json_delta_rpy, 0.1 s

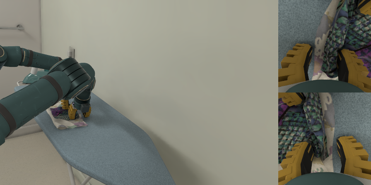R 684 116 896, 13 32 -94, 93 -37 0, 41. L 720 208 896, -6 -28 -96, -98 21 0, 41. Camera -20 -675 1430, 78 52 -35, 59 -80 11

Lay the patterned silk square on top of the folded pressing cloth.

{"right": {"position": {"x": 1.8, "y": -1.7, "z": 5.2}, "rotation": {"roll": -0.3, "pitch": 0.3, "yaw": 0.1}, "grip": 0.45}, "left": {"position": {"x": 2.1, "y": -0.2, "z": 5.2}, "rotation": {"roll": 0.3, "pitch": 0.1, "yaw": 0.0}, "grip": 0.46}}
